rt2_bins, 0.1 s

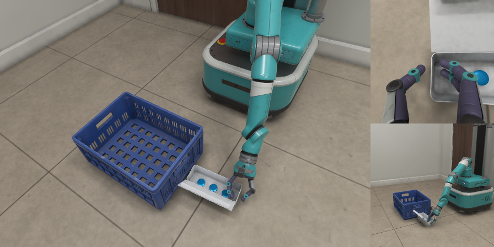R 619 206 48, 69 15 -71, 16 -99 -5, 23, tips 0 -19 122, 10 19 123, -10 20 123. Camera 975 282 844, -51 -40 -76, -56 83 -6

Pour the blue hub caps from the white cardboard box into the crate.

0 128 128 128 128 128 128 197 128 128 128 128 128 128 128 128 128
